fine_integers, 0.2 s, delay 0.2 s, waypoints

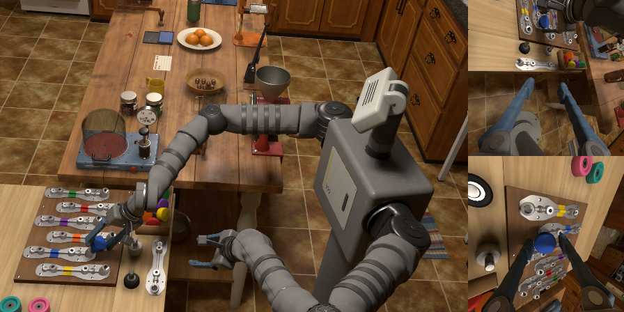R 761 -152 24, 56 -12 -82, 83 13 55, 56. L 485 10 122, 40 -58 -70, -45 -80 40, 53. Camera 712 994 1346, -22 -73 -65, -97 21 9
76068,-15217,2419,17331,19088,4075,5599,48499,994,12196,24433,-4469,7341,5347

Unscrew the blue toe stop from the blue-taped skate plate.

76028,-15114,2469,12420,22149,2360,3699,48487,981,12150,24447,-4548,7202,5346
